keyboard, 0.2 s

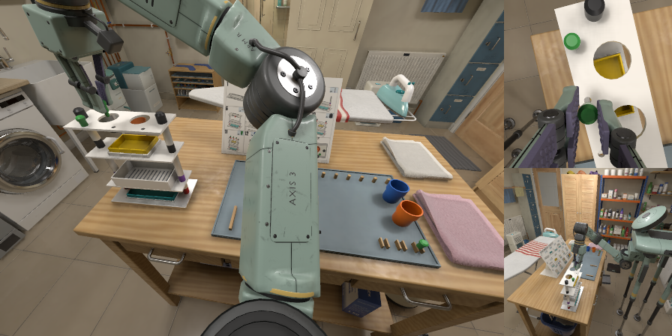R -310 164 388, -23 97 8, 35 0 94, 16. Base. Head 8 42. Camera 493, 0 68 74, 100 0 0

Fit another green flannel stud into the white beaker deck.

> a1 f5 x10
